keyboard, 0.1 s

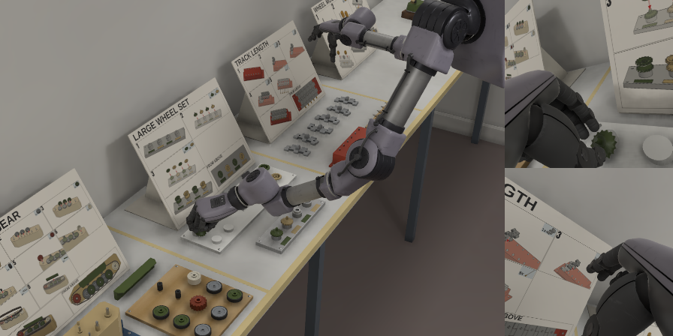R 247 1035 2373, -18 94 29, -56 -34 76, 96, tips 15 -12 123, 26 105 124, 5 106 125, -16 106 122, -40 102 103. L -132 1231 1618, -30 95 13, 95 27 18, 18, tips 15 -30 124, 22 -62 125, 5 -62 125, -11 -40 66, -27 -38 59. Base. Camera 1274, 0 54 84, 100 -1 0

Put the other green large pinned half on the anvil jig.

L> x5 thumb 0 -1 0 index 0 2 0
